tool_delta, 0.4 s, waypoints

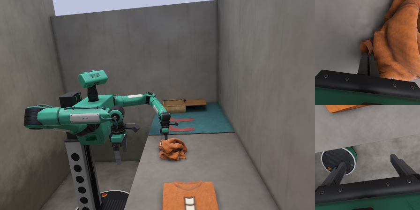R -215 526 986, 0 100 0, -10 0 -99, 110. L 8 806 1670, -1 98 -19, -9 -19 -98, 3. Base. Camera 840, -2 28 96, 100 8 0

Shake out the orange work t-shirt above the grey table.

R500501500 L510522415513500500497 B500500500
